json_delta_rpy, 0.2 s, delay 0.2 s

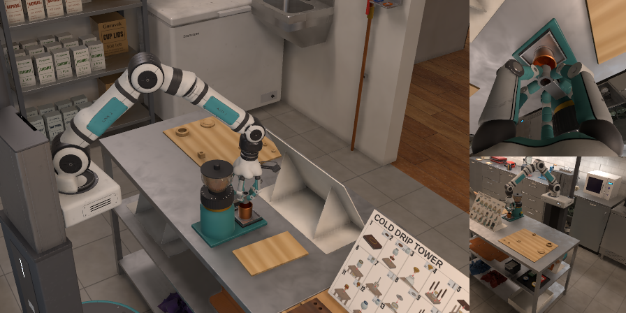R 551 -260 897, -12 1 -99, -99 10 12, 41, tips 0 -28 146, 21 -8 144, 20 22 146, -19 22 146, -19 -8 144. Base. Camera -558 -1546 2146, 54 65 -54, 77 -63 1

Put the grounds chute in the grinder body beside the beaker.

{"arm": {"position": {"x": 0.6, "y": 0.3, "z": 0.5}, "grip": 0.34, "thumb": {"thumb_x": 0.0, "thumb_y": -3.5, "thumb_z": -0.9}, "index": {"index_x": 1.7, "index_y": -0.2, "index_z": 0.0}, "middle": {"middle_x": 1.6, "middle_y": 3.3, "middle_z": 0.0}, "ring": {"ring_x": -1.8, "ring_y": 2.8, "ring_z": 0.1}, "little": {"little_x": -1.7, "little_y": -0.1, "little_z": 0.0}}}
